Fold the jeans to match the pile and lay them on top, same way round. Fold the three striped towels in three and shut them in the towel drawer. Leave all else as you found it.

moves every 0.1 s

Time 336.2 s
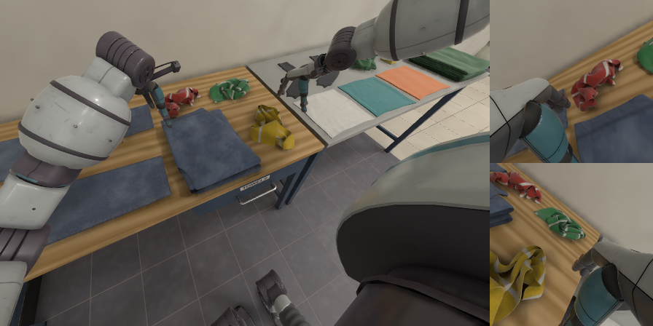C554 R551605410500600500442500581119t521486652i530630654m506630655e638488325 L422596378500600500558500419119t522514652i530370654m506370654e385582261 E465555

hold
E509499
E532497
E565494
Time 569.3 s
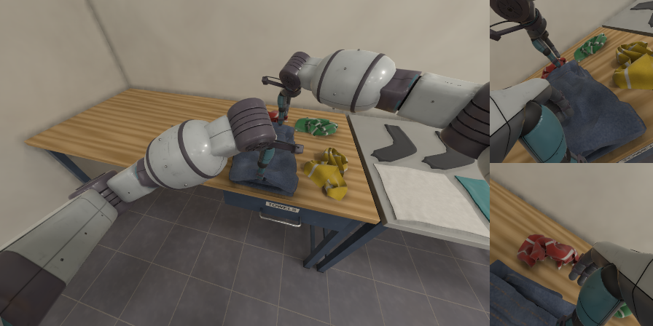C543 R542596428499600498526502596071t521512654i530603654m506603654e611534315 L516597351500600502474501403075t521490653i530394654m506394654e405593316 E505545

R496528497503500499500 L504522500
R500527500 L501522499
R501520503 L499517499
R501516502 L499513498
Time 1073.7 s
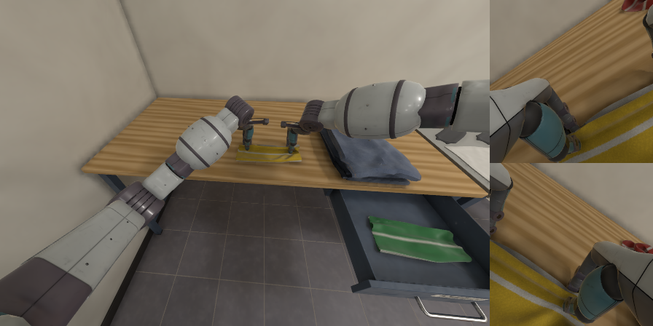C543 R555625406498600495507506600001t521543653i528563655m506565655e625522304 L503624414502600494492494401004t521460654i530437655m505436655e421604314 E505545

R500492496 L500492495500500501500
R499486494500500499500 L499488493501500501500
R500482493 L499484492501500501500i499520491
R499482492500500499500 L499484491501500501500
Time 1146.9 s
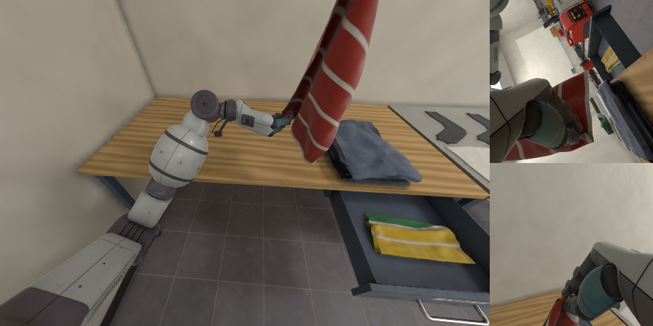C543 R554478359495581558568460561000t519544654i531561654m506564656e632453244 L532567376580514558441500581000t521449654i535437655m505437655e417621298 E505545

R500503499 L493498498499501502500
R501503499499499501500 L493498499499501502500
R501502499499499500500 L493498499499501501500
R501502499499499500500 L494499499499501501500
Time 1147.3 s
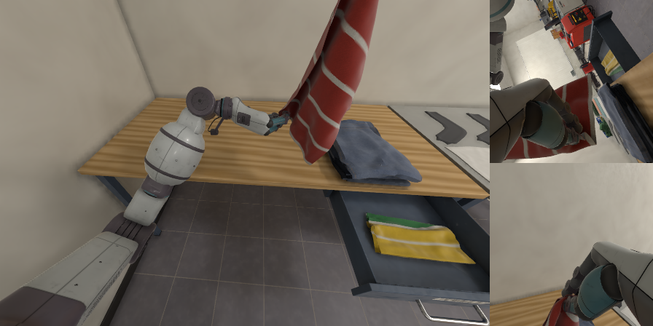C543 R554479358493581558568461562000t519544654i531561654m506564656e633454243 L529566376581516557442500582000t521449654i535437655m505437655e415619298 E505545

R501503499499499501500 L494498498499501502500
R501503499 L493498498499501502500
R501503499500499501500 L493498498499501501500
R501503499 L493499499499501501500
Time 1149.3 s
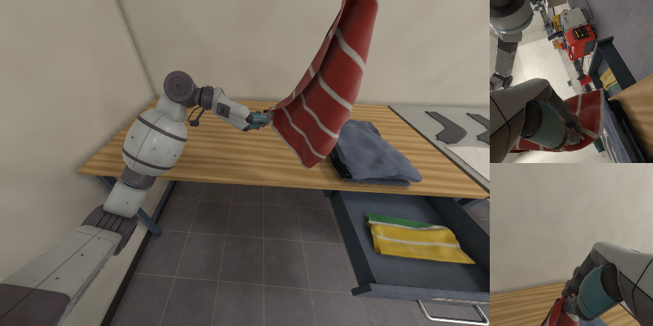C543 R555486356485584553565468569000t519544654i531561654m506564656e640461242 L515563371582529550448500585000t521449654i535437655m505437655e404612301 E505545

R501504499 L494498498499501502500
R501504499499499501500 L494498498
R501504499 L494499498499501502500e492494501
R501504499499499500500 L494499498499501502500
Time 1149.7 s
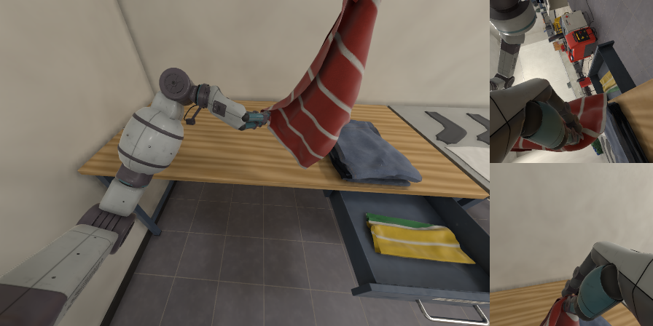C543 R555488355484584552564469570000t519544654i531561654m506564656e641462242 L513563370582532548449500586000t521449654i535437655m505437655e402610301 E505545

R501504499499499500500 L493498498499501502500
R501504498498500501500 L493498497499501502500
R501504498498500501500 L494497498499501502500
R501504498 L494498497499501502500
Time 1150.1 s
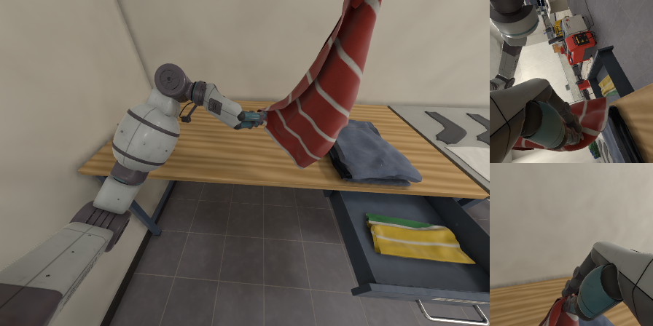C543 R556489354483585550564471571000t519544654i531561654m506564656e642463242 L510562369581535547450500587000t521449654i535437655m505437655e399608302 E505545

R501505499499499500500 L494499497499501502500
R501505499498499500500 L494498497499501502500
R500505498 L494498497499501502500
R500505498498500500500 L494498497499501502500
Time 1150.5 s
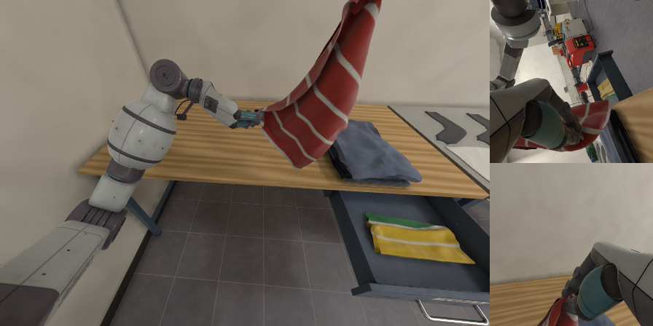C543 R556492354482586548563473572000t519544654i531561654m506564656e643464241 L507561368581538545451500587000t521449654i535437655m505437655e397607302 E505545

R501505498 L494498497499501502500
R501505498499499501500 L493498496499501502500
R501506498499499501500 L493498496499501502500
R501506498498500501500 L494498496499501502500
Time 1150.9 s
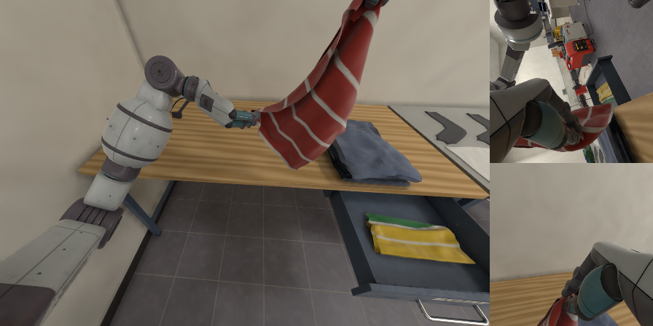C543 R556494353481587546563474573000t519543654i531561654m506564656e644465241 L504561366580541543453500588000t521449654i535437655m505437655e395605302 E505545

R501505499498500500500 L494498497
R501505499 L494498497499501501500
R501506498499499501500 L494498496499501502500
R501506498498499501500 L494497496499501502500
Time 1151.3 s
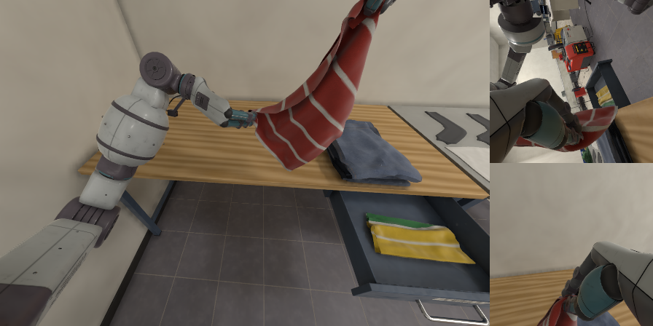C543 R557496352481587544563476574000t519543654i531561654m506564656e645466241 L502560365580543542454500589000t521449654i535437655m505437655e394604302 E505545

R502506498 L495498496499501502500
R501506498498500500500 L494499496499501502500
R500506498 L494499496499501502500
R500506498499499500500 L494498496499501502500
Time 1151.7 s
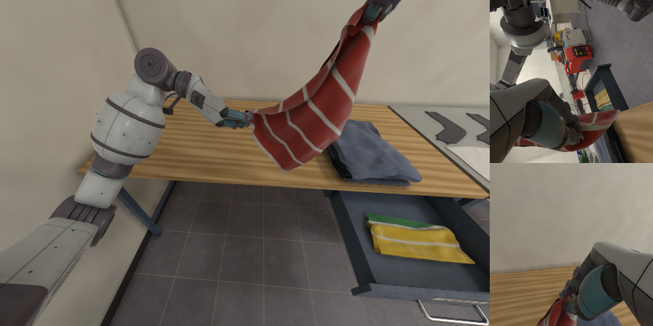C543 R557499351480588542563478575000t519543654i531561654m506564656e645466241 L500560363579545541455500589000t521449654i535437655m505437655e392602302 E505545

R501506498499499501500 L494498496499501502500
R502506499498499501500 L495498497499501502500
R501504499 L497498498
R500501500
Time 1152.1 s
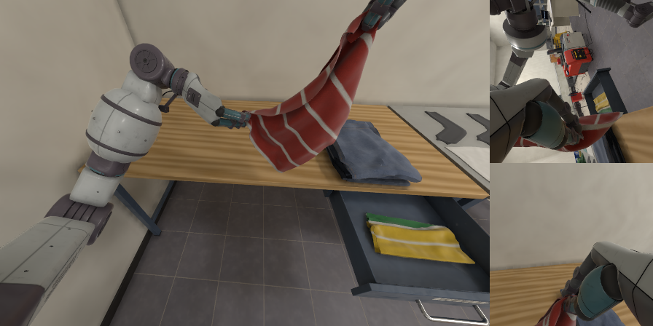C543 R557501351479589540562480576000t519543654i531561654m506564656e646468241 L497559361579548539456500590000t521449654i535437655m505437655e390601302 E505545

hold
hold
hold
R501502499 L498499499499501501500
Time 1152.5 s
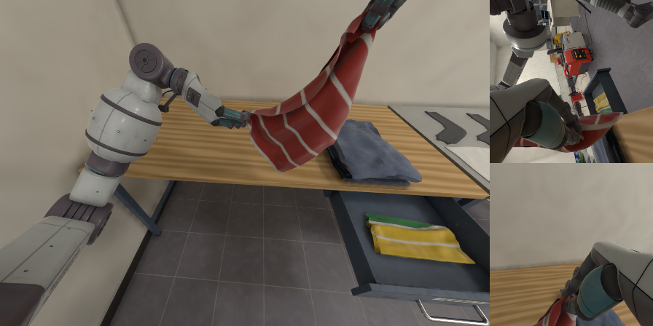C543 R557501351479589540562480576000t519543654i531561654m506564656e646468241 L497559361579548539456500590000t521449654i535437655m505437655e390600302 E505545

R501505498499500500500 L495499497499501502500
R501507498 L494498496499501502500
R501507498498500501500e503506502 L494498496499501502500
R501506498 L495498497499501502500
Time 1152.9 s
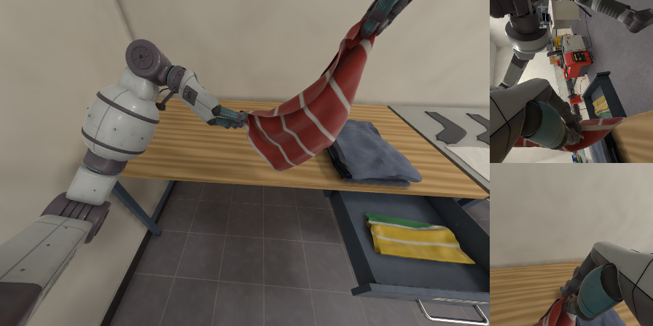C543 R558504350478590539562482577000t519543654i531561654m506564656e647469241 L495558360578551537457500590000t521449654i535437655m505437655e389599303 E505545

R501506499498499500500 L495499497
R501506499 L495498497499501502500
R500506498499499501500 L495498496499501502500
R500506498498500501500 L495498497499501502500
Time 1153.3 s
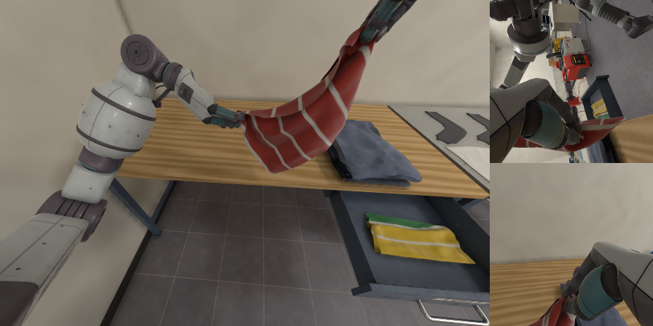C543 R558506349478590537561483577000t519543654i531561654m506564656e648471241 L493557359577553535458500591000t521449654i535437655m505437655e387597303 E505545

R501507498 L496499497499501502500
R501507499498499500500 L495498497499501502500
R501507499 L495498497499501502500
R501506498 L495498498499501502500
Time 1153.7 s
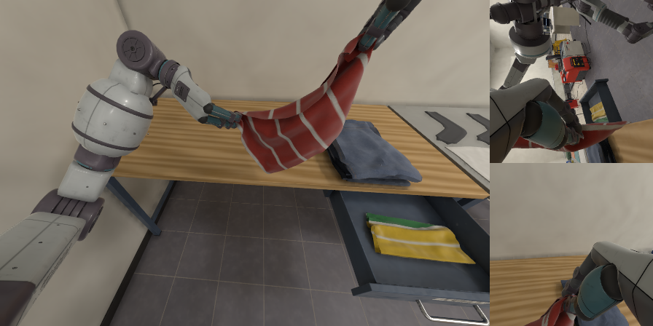C543 R558509348477591534560486578000t519543654i531561654m506564656e649471241 L491557357576555534459500591000t521449654i535437655m505437655e386596303 E505545

R501506498499500501500 L496498498499501502500
R501506498498500501500 L496498498
R501506499498499500500 L496499498499500501500
R501506499 L496499498499501502500
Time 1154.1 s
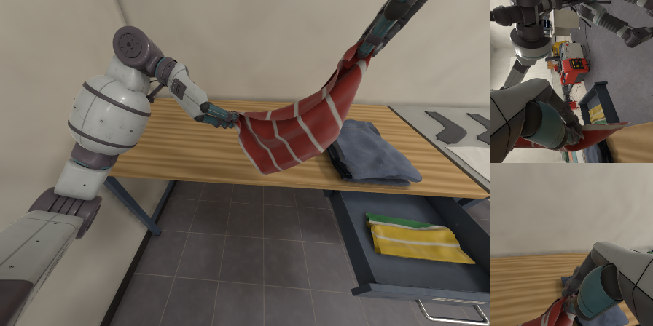C543 R559512347476591533560488579000t519543654i531561654m506564656e649473241 L489556356575558532460500592000t521449654i535437655m505437655e385594303 E505545

R501506499 L496498497
R501506498500499501500 L496498497
R501506498499499501500 L496499498499500501500
R501506498499499500500 L496498498499501502500
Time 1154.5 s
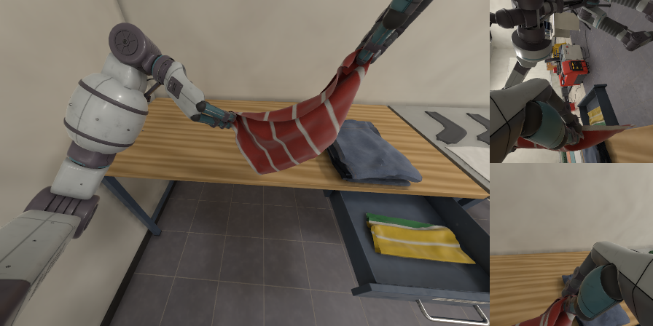C543 R559515347475592531559489580000t519543654i531561654m506564656e651474240 L487555355574559531461501592000t521449654i535437655m505437655e384593303 E505545

R500506499499499500500 L496498498
R500506499499499500500 L496499498500501501500
R501507499 L495499498500501502500
R501507498499499500500 L495498498
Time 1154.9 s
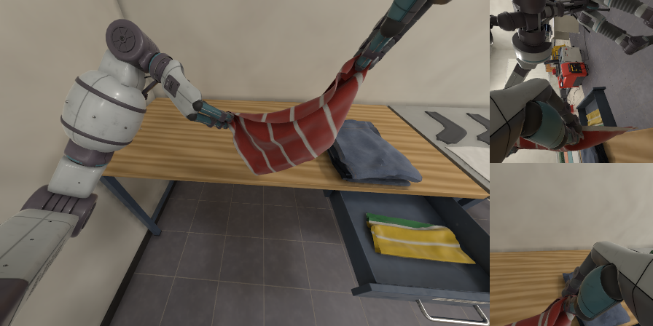C543 R559517346475592530558490581000t519543654i531561654m506564656e651475240 L485555354573561530462500593000t521449654i535437655m505437655e383592304 E505545

R501506498 L496498498499500501500
R501506499 L497499498499500501500
R501506499499499500500 L496498498499501502500
R501507499e504507501 L496498498
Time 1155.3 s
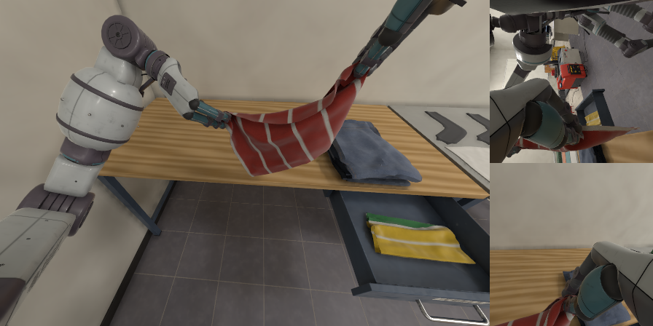C543 R560520345474592529557491582000t519543654i531561654m506564656e652477240 L483554353572563529463500593000t521449654i535437655m505437655e382591304 E505545

R501507498499499501500 L496499498
R501507498 L497499498500501501500
R501506499499499500500 L496498498499501502500
R501506499 L496498498
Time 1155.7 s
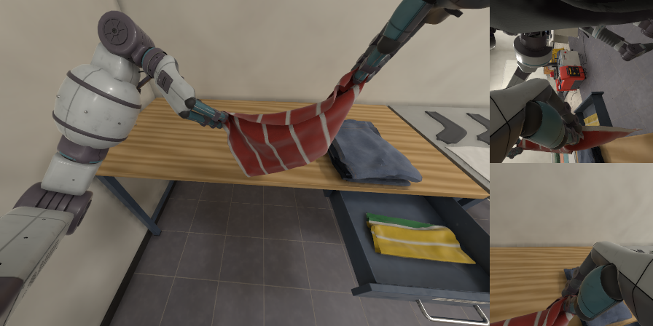C543 R560523345474593527556492582000t519543654i531561654m506564656e653479240 L482553352571565527464500593000t521449654i535437655m505437655e382590304 E505545

R501506499499499500500 L496499499
R500507498 L497499499500501501500
R500507498499499500500 L497498498500501502500e496493501
R501506499 L497498498
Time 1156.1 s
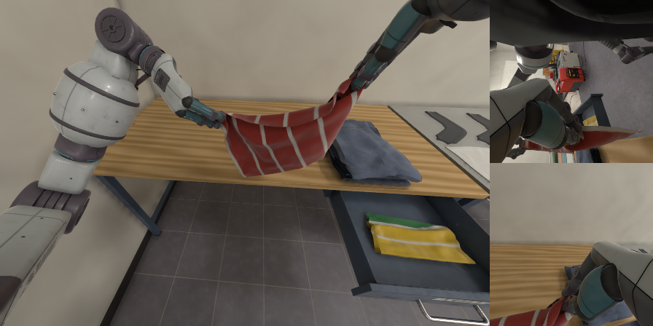C543 R560526344473593526555493583000t519543654i531561654m506564656e654480240 L480553351570566526465500594000t521449654i535437655m505437655e381588304 E505545

R501506499499499500500 L496498498499500502500
R501507499 L496499498
R501507499 L496499499499501501500
R501507499499499501500 L497499499500501501500
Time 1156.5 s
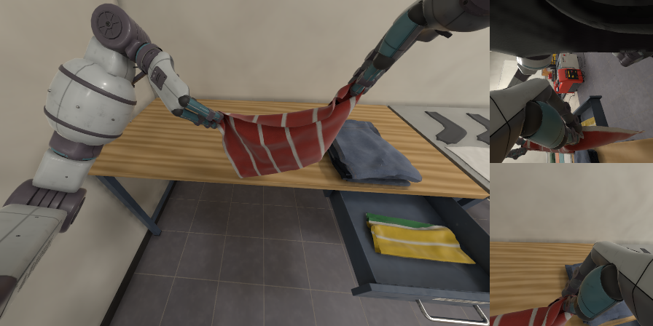C543 R561529344473593525554494584000t519543654i531561654m506564656e655482240 L478553350569568525465500594000t521449654i535437655m505437655e379587304 E505545

R501507499 L497498498500501501500
R501507498499499500500 L497498498499501502500
R500507498499499500500 L497498498
R500507499 L497498499
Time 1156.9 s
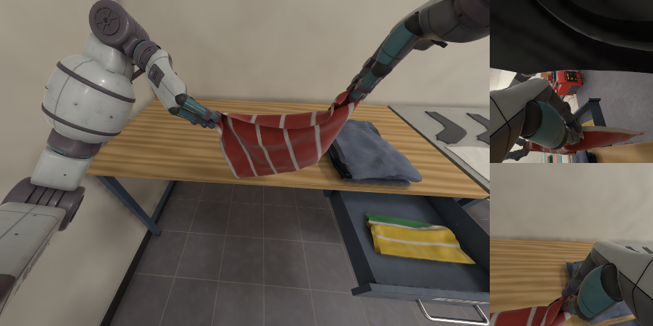C543 R561532343472593523553495585000t519543654i531560654m506564656e656483240 L477552350568569524466500594000t521449654i535437655m505437655e379585305 E505545

R501507499499499500500 L497499499500501501500
R501506499 L497499499500501502500
R501506499 L497498499
R501507499499499500500 L497498498499500501500
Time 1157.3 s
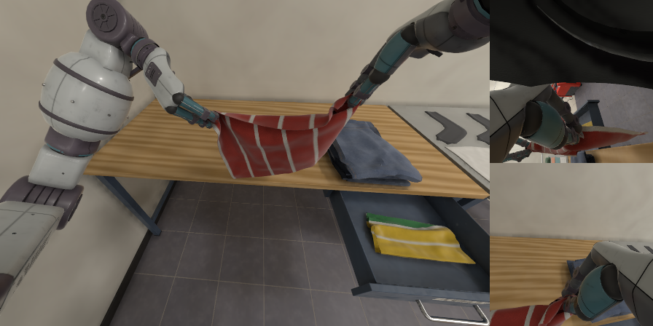C543 R561534342472594522552496585000t519543654i531560654m506564656e656485239 L476551349567570523467500594000t521449654i535437655m505437655e378584305 E505545

R501507499 L497499498499501501500
R501507499499499500500 L497499499499501502500e495493500
R501507499 L497498499e491489499
R501507498499499501500 L497498499500501501500e490488498
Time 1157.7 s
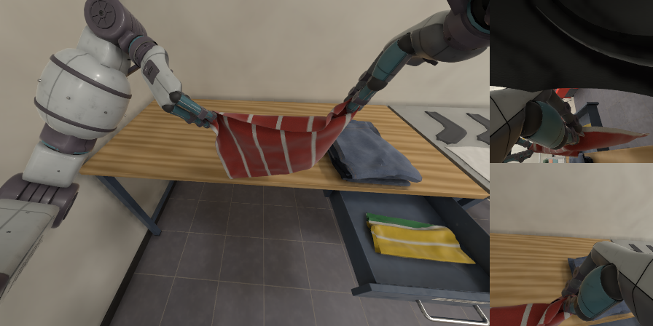C543 R561537342472594520551497586000t519543654i531560654m506564656e657486239 L475551349566572522468500595000t521449654i535437655m505437655e376582305 E505545

R500507498e503507501 L497499499500501501500e491489499
R500507499499499500500 L498499499e494492499
R501508499 L498499499499500502500
R501507499499499500500 L498498499
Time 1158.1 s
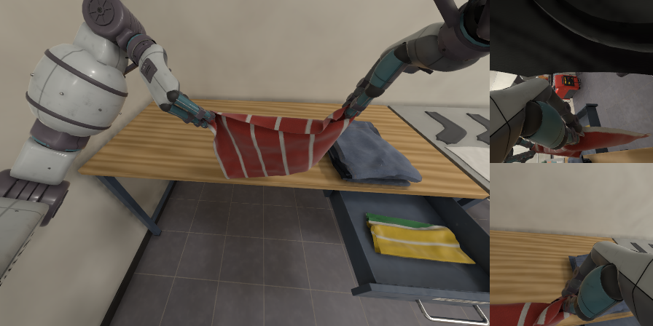C543 R562541341471594519550498587000t519543654i531560654m506564656e658488240 L473550348565573521469500595000t521449654i535437655m505437655e374578304 E505545

R501507499 L498498499500501501500
R501506499 L498499499500501501500
R500504499
R500502500 L499500500
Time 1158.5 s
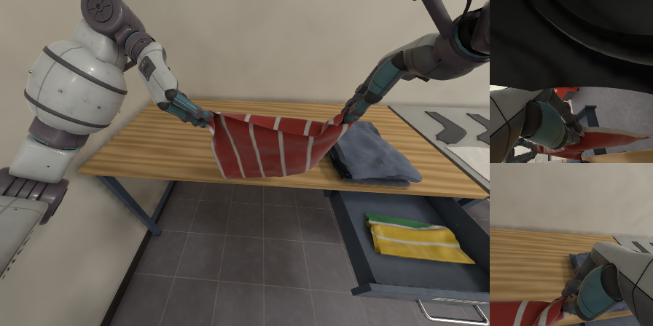C543 R562543341471594518549499587000t519543654i531560654m506564656e659489240 L473550348564574520470500595000t521449654i535437655m505437655e374578305 E505545

hold
hold
hold
hold
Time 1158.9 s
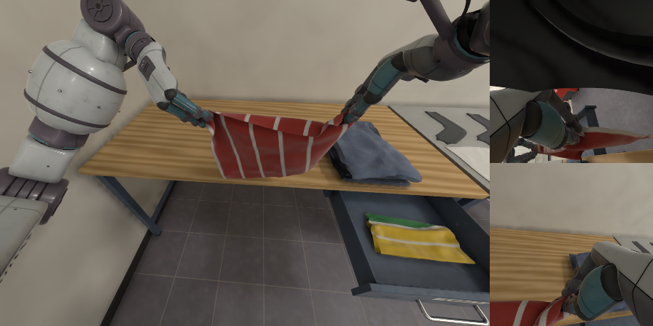C543 R562543341471594518549499587000t519543654i531560654m506564656e659489240 L473550348564574520470500595000t521449654i535437655m505437655e374578305 E505545

hold
hold
hold
hold
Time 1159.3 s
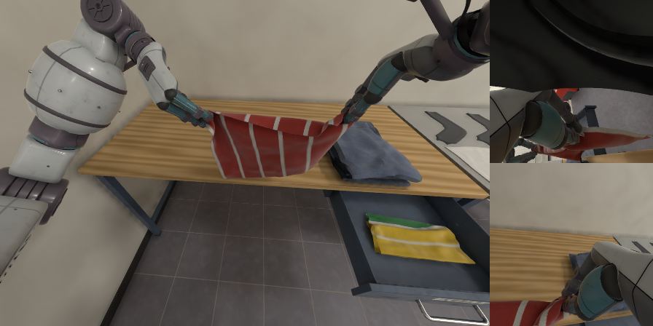C543 R562543341471594518550499587000t519543654i531560654m506564656e659489240 L473550348564574520470500595000t521449654i535437655m505437655e374578305 E505545

hold
hold
hold
hold
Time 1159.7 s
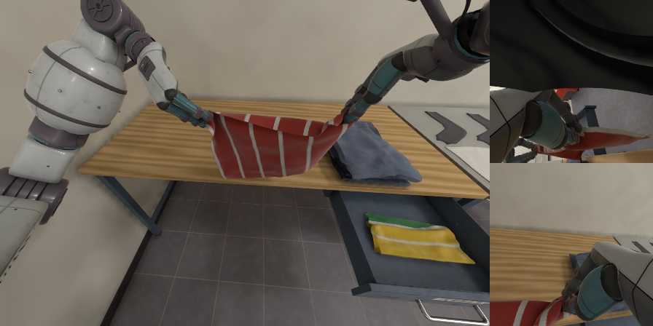C543 R562543341471594518550499587000t519543654i531560654m506564656e659489240 L473550348564574520470500595000t521449654i535437655m505437655e374578305 E505545

hold
hold
hold
hold
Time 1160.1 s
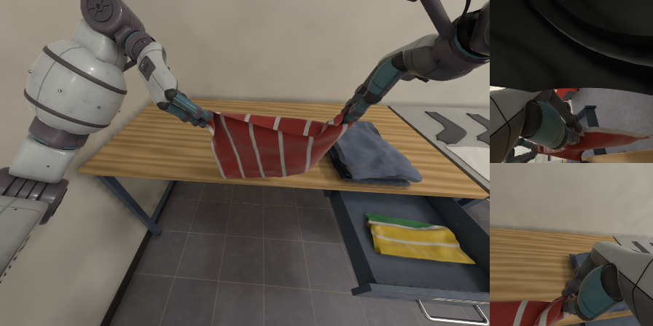C543 R562543341471594518550499587000t519543654i531560654m506564656e659489240 L473550348564574520470500595000t521449654i535437655m505437655e374578305 E505545

R500500501500499500500 L501500500
R501499503 L501499499500499500500
R502499505500499500500 L502499499
R503499506500499500500 L503499499500498500500
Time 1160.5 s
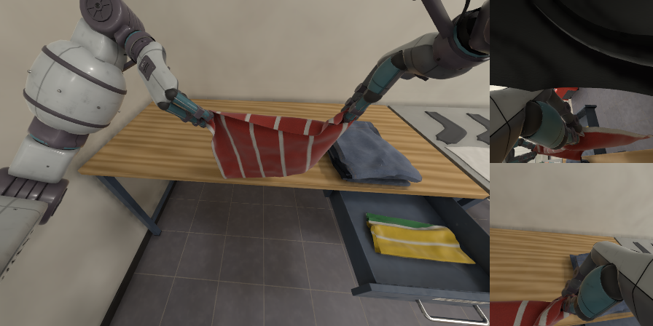C543 R562543342471594517549499587000t519543654i531560654m506564656e659490240 L473550348564574521469500595000t521449654i535437655m505437655e374578305 E505545

R503499507500499500500 L504500499
R503499507501499500500 L504499498500498500500
R502498507501498500500 L503499498499498500500
R502498507 L503499499500498500500
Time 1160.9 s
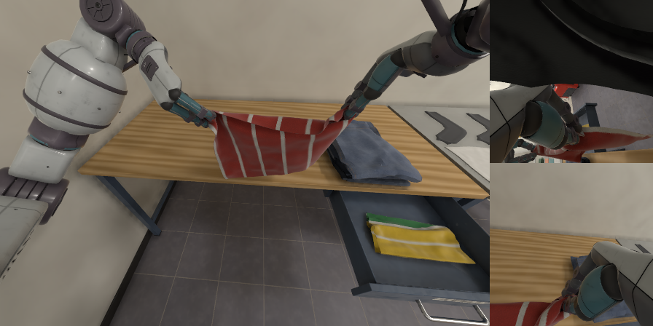C543 R563543345470594517547498588000t519543654i531560654m506564656e659490240 L475549347563575522466501594000t521449654i535437655m505437655e374578305 E505545

R502498507501499500500 L503499499500498500500
R502499507501499500500 L503499499500498500500
R503499507 L504500499500498500500
R503499507501498501500 L504500498500498500500
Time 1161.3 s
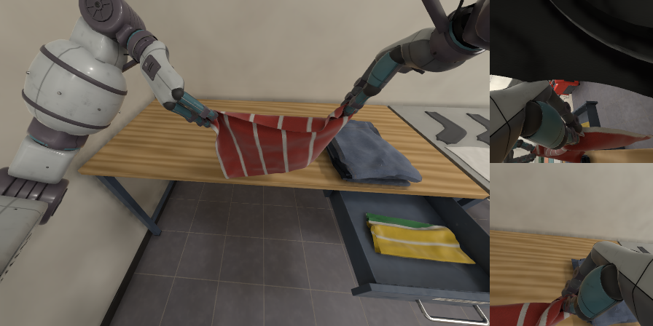C543 R564542348470594518545498589000t519543654i531560654m506564656e658490241 L476549347562575524463500593000t521449654i535437655m505437655e374578305 E505545

R502499507 L504499498500498500500
R503499507500499500500 L503499499500498500500
R502498507500499500500 L503499499500498500500
R502498507501499500500 L503500499500498500500
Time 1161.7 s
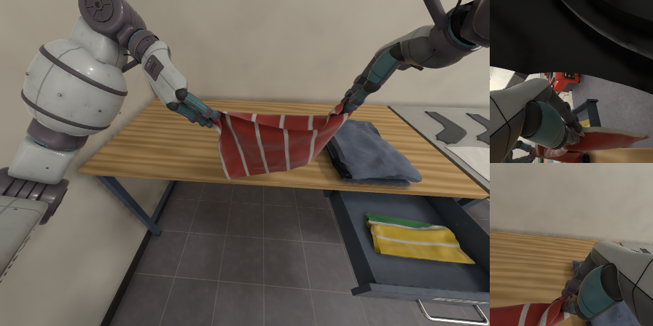C543 R565541351469593517543498590000t519543654i531560654m506564656e658490241 L477549346561575526460500592000t521449654i535437655m505437655e374578305 E505545

R502499506501498500500 L504499499500498500500
R503499506 L504499498500498500500
R503499507501499500500e500503503 L504499498500498500500
R502499507501499500500e500503503 L504500499500498500500
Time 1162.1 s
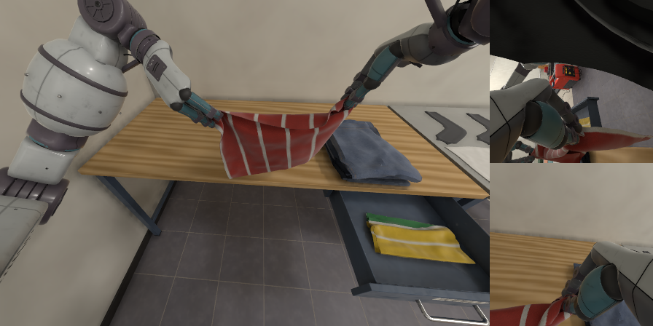C543 R566541354469593518542497591000t519543654i531560654m506564656e658491242 L479549346560575528458500591000t521449654i535437655m505437655e374577305 E505545

R502499507e500503503 L504500499500498500500
R502498507501499500500e499500502 L504499499500498500500
R502499507501498500500e499500502 L504499499500498500500
R502499507e499500502 L504499498
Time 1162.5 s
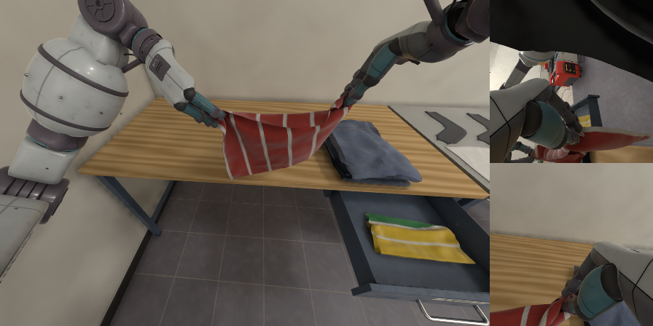C543 R567541357469593518540496592000t520543654i531560654m506564656e658491243 L481548345559575529455500589000t521449654i535437655m505437655e374577305 E505545

R502499507500499500500e500501503 L504499498500498500500
R502499507501499500500 L504499499500498500500
R502499506501498500500 L504499499500498500500
R502499506 L504500499499498500500
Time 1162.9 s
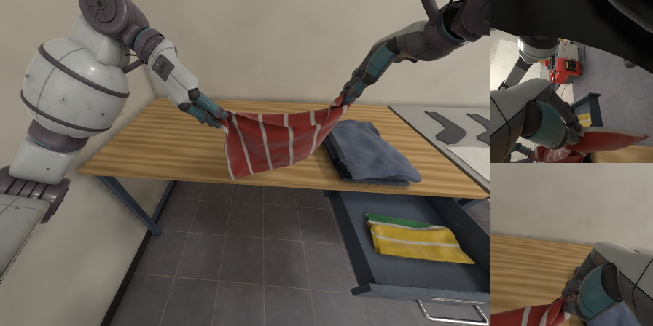C543 R568540360468593518538495592000t520543654i531560654m506564656e658492244 L483548345558575531453500588000t521449654i535437655m505437655e374577305 E505545

R502498507501499500500 L504499499500498500500
R501499507501499500500 L504500499500498500500
R501499507 L504500499500498500500
R502499507500498500500 L504500499500498500500
